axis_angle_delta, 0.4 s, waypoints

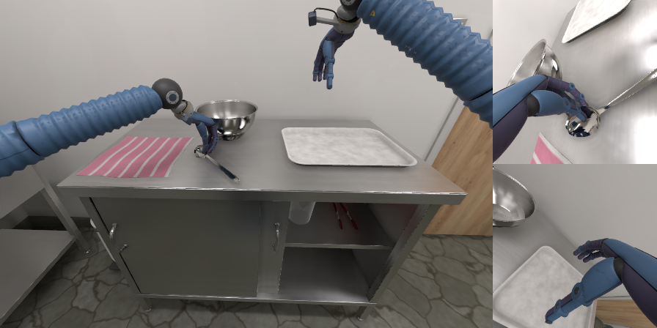R 863 -210 1158, 0 0 -100, 100 0 0, 116, tips 15 -27 139, 23 111 142, 6 111 142, -11 111 137. L 833 181 925, -1 1 -100, -71 70 1, 1, tips 12 -33 144, 29 -47 140, 5 -52 141, -10 -52 137. Camera 163 4 1281, 85 4 -53, 4 -100 -1

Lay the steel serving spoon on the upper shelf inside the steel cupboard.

right position: 0.1 0.0 0.0; rotation: 0.34 -0.94 0.06 0.1
left position: -1.6 0.5 2.5; rotation: -0.88 -0.46 -0.13 0.5; gripper: 0.0; thumb: 0.6 -4.0 -0.8; index: -1.0 1.6 -0.9; middle: 0.0 0.9 -0.4; ring: 0.0 0.5 -0.2
